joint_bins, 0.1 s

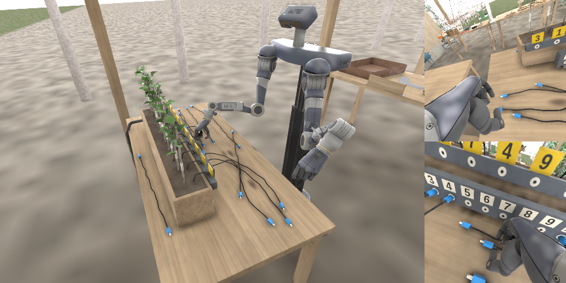R joints -31 31 58 76 9 -66 -21, 582 -154 30, 1 39 -92, 100 -2 0, 15, tips 17 26 106, 17 68 108, 6 44 74, -10 40 66, -22 39 59. L joints 56 44 6 84 32 -104 -21, 424 542 219, 10 -28 -95, -94 -34 0, 16, tips 17 -25 107, 17 -68 107, 7 -44 74, -10 -40 66, -21 -39 59. Torso joints 686. Base. Camera 990 1062 854, -30 -78 -55, -92 39 -5

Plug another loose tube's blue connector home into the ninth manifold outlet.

129 128 127 122 129 132 126 41 128 128 128 128 128 128 128 128 128 128 128 128 128 128 128 128 128 128 128 128 128 128 42 128 128 128 128 128 128 128 128 128 128 128 128 128 128 128 128 128 128 128
